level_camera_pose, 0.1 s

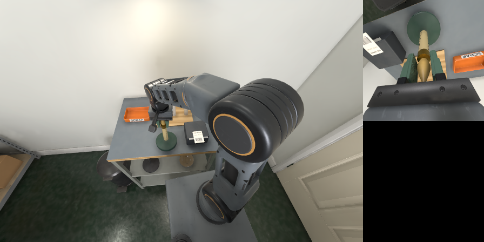R -85 474 366, 0 100 0, -100 0 1, 28. Base. Camera 652, 0 78 62, 100 0 0
R479619341500600500400500501028 B500500500

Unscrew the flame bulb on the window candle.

R479618342500600500412501547028
